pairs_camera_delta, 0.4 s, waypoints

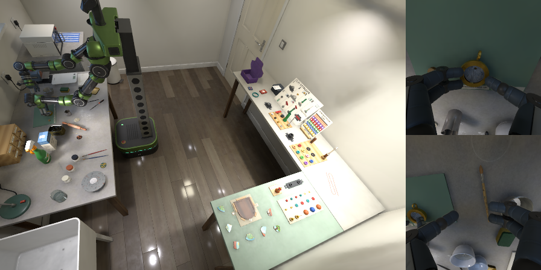R -1476 -369 1582, -13 59 80, -40 -77 50, 47, tips 0 -33 130, 12 32 131, -12 32 131. L -1364 -196 1560, -13 59 80, -37 -77 52, 34, tips 0 27 128, 12 -24 129, -12 -24 129. Base. Camera 1342, 14 -59 -80

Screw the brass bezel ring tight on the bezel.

R: position x=+0 y=+0 z=+0 rotation rx=+0.1 ry=+0.0 rz=+0.0 grip=+1 thumb thumb_x=+0 thumb_y=+0 thumb_z=+0 index index_x=+0 index_y=+1 index_z=+0 middle middle_x=+0 middle_y=+1 middle_z=+0 | L: position x=+2 y=-1 z=+2 rotation rx=+7.5 ry=-32.4 rz=-43.1 grip=-2 thumb thumb_x=+0 thumb_y=-2 thumb_z=+2 index index_x=+0 index_y=+0 index_z=+2 middle middle_x=+0 middle_y=-1 middle_z=+2
